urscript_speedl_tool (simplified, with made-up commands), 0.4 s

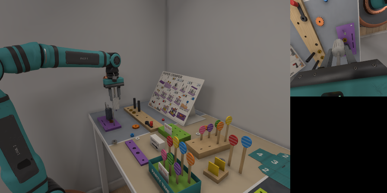R -190 308 938, 0 100 0, -87 0 -49, 37. Base. Camera 1281, -1 31 95, 100 4 0

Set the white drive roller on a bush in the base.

speedl(in_tool([-0.034, 0.052, 0.086, 0.00, 0.00, 0.00]), a=5)
rq_move(187)
set_base([0.000, 0.000, 0.000])
